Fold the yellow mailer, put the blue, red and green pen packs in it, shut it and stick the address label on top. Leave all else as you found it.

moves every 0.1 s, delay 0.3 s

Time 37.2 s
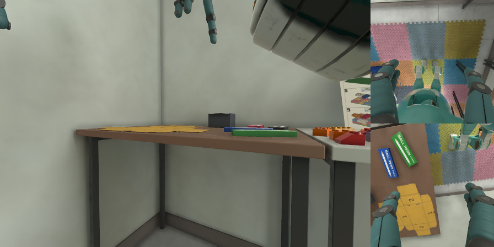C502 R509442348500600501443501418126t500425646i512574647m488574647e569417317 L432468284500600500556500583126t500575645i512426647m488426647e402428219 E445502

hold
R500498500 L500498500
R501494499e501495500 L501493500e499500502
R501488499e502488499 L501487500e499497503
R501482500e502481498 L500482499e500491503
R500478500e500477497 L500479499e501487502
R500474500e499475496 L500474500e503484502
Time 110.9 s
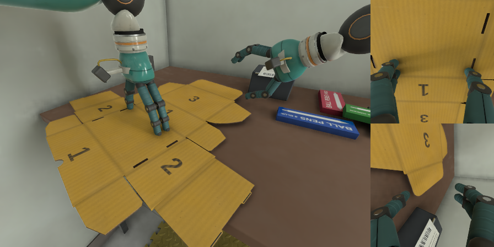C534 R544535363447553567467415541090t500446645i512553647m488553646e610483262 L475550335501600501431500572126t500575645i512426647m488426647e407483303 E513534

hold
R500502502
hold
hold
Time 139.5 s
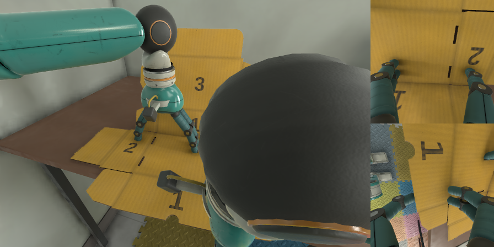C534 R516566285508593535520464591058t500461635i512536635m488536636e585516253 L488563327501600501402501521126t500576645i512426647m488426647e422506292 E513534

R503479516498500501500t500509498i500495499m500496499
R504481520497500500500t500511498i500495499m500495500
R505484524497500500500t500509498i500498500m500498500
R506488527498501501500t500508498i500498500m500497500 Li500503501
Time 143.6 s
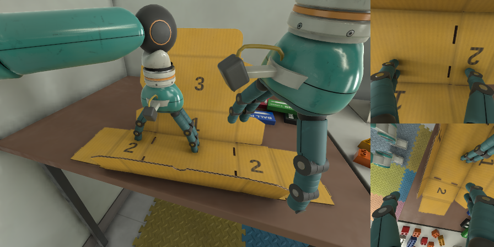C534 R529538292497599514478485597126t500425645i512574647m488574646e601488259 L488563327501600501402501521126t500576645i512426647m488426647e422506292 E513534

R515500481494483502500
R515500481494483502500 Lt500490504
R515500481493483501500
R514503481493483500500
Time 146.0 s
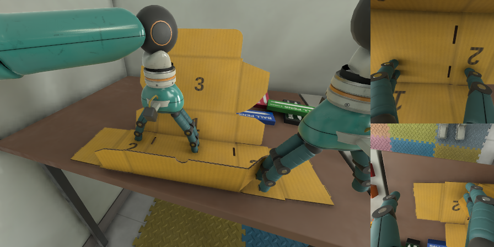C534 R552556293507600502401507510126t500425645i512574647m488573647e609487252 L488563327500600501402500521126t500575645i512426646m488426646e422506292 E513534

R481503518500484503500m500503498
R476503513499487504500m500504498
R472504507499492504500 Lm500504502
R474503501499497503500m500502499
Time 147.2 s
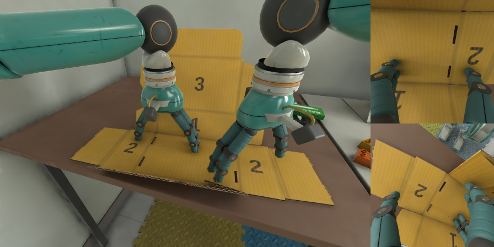C534 R532557304500600500405500470126t500425645i512574647m488574646e593490264 L488563327500600501402500521126t500575645i512426646m488426647e422506292 E513534

R518499507500501499500
R536498513501502498500
R545498516501503497500
R546498516501503497500i500498500
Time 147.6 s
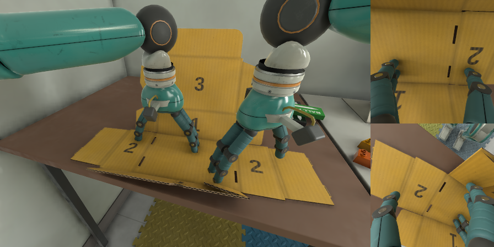C534 R532557304500600500405500469126t500425645i512576646m488574647e593490263 L488563327500600501402500521126t500575645i512426647m488426647e422506292 E513534

R545497515500503498500i500498501
R544497515500504498500i500498501 Lm500504502
R541498520501504497500
R537498526501504497500e502491502
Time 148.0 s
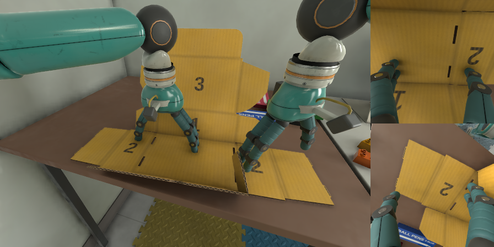C534 R550556310504600502404504473126t500425645i512576646m488574647e601487259 L488563327500600501402500521126t500575645i512426647m488426646e422506292 E513534

R529498534501505497500
R520499541500505497500
R511501545500504498500
R504503545501503499500
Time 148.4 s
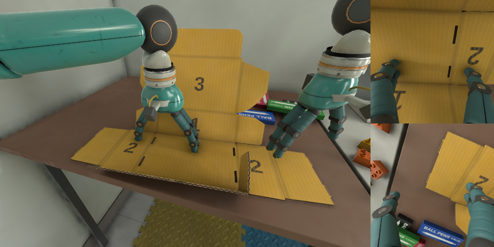C534 R568555318507600502403508479126t500425645i512575647m488574647e605483257 L488563327500600501402500521126t500575645i512426647m488426647e422506292 E513534

R486507532501502500500
R468510515500501501500
R467511494500502501500
R477509478500504502500
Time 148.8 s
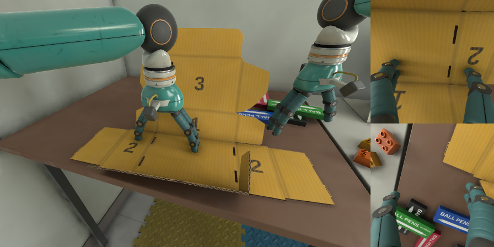C534 R574554336509600501402510485126t500425645i512574647m488574647e592483266 L488563327500600501402500521126t500575645i512426647m488426647e422506292 E513534

R490506468500509502500e528502485 Lt500490504
R498502466500514501500
R498498469500517500500i500500499
R493497472499517500500
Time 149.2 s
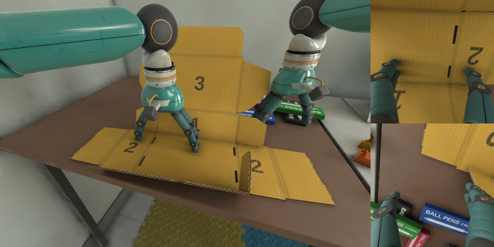C534 R562558335508600501401508489126t500425645i512574647m488574647e588486268 L488563327500600501402500521126t500575645i512426647m488426647e422506292 E513534

R490495475499517500500
R488495477499518500500i500502499
R485497480500518501500i500503499
R482500482500517501500
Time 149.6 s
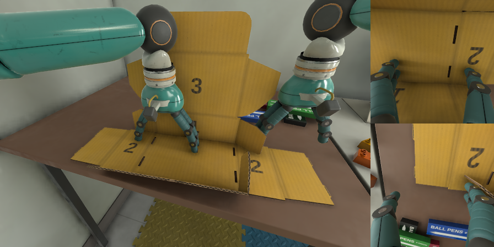C534 R560557321507600500401507513126t500425645i512572647m488574647e598486262 L488563327500600501402500521126t500575646i512426647m488426647e422506292 E513534

R480501485499517501500i500503499
R479501487500518501500i500503499
R478501489500518501500
R476502492501517502500i500503499
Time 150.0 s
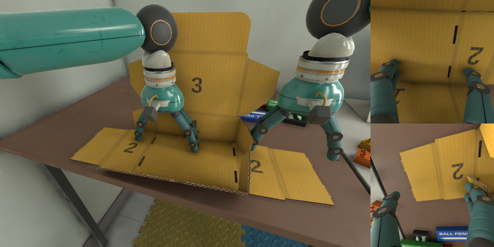C534 R554556311507600498408507538126t500425645i512573647m488574647e601488259 L488563327500600501402500521126t500575646i512426647m488426647e422506292 E513534

R473503500502512503500 Lt500491503
R472504508503507504500
R477503513502504503500
R485502514i500499500
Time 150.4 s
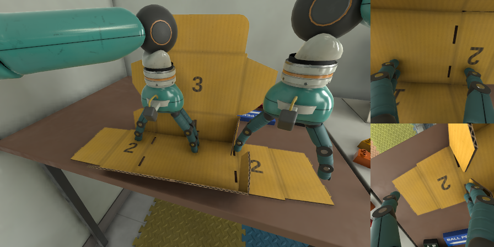C534 R545556306504600498421505561126t500425645i512574646m488574647e599491260 L488563327500600501402500521126t500575646i512426647m488426647e422506292 E513534

R491502513m500502499
R495503510i500498501m500503499
R498503506
Rm500503499
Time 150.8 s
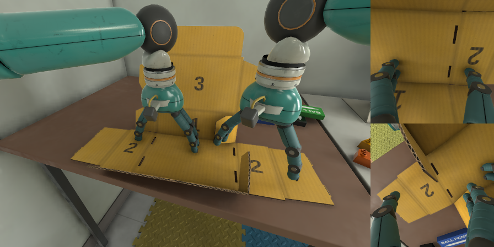C534 R535557310500600500426500567126t500425645i512576646m488572647e592493263 L488563327500600501402500521126t500575645i512426647m488426647e422506292 E513534

R500501502m500503499
hold
hold
hold
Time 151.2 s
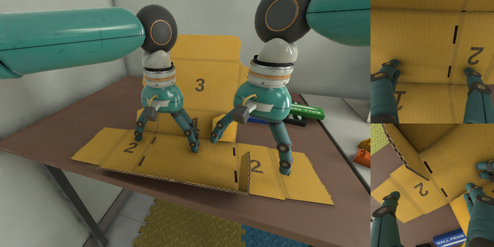C534 R533557312500600500426500567126t500425645i512574647m488573647e590493264 L488563327500600501402500521126t500575645i512426647m488426647e422506292 E513534

hold
R500502501
hold
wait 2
R502502503
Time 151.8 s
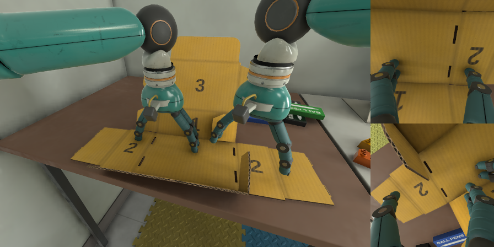C534 R533558312500600500426500567126t500425645i512574647m488575646e590493264 L488563327500600501402500521126t500575645i512426647m488426647e422506292 E513534

R504502505
R506502506m500500499
R505502506 Li500507503
R503502504m500499500
hold
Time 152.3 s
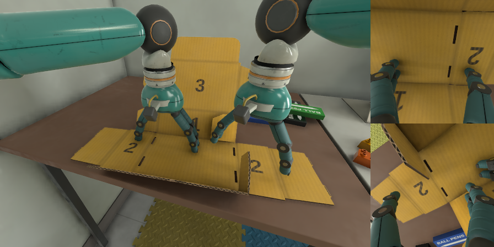C534 R534558313500600500426500567126t500425645i512574647m488575646e590493264 L488563327500600501402500521126t500575645i512426647m488426647e422506292 E513534

Li500507502
hold
R502501500t500505500i500496500m500494501
R511497492499500499500t500503502i500498501m500496502e512494496 Lm500503501
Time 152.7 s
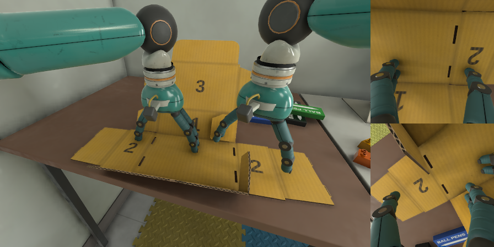C534 R535558314500600500426500567126t500425645i512574647m488575646e590493264 L488563327501600501402500521126t500575645i512426647m488426647e422506292 E513534

R521493484498500498500t500507502i500495501m500494502 L499512499
R527493479499502499500t500510503i500493502m500492502 L499503499
R527497477499505501500t500510502i500492502m500492502 L495493498
R528497477500506501500 L478490497500498500500
R524498481501506501500t500494498i500504499m500504499 L459491496500494500500t500499500i500499500m500500501
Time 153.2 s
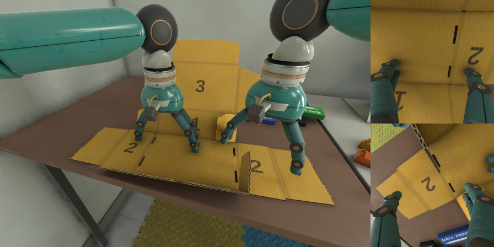C534 R540556310501600500426501567125t500429647i512571647m488570647e595491262 L488563327500600501402500521126t500575645i512426646m488426647e422506292 E513534

R509509499t500497499i500502499m500502499 L449495494499493500500t500506498i500495498m500498499
R494519518t500495498i500505498m500505498 L448496495499493500500t500508497i500494498
R491520518t500496498i500502498m500503498 L449497496500494500500
R497516507t500496498 L449496495500493501500
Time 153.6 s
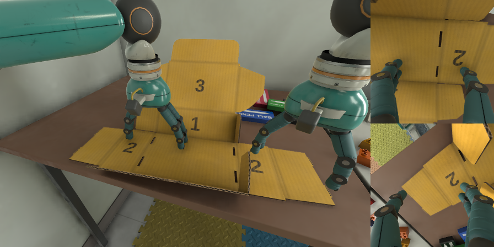C534 R552554301500600501431500572110t500437648i512565649m488564649e608490252 L479559325500600501401500517120t500567648i512432649m488428648e413504290 E513534

R500514500 L451494490502492504500m500499500
R500513499 L453492486504492507500
R500510499 L457493482504493507500
Ri500501500m500501500 L463496476502493506500
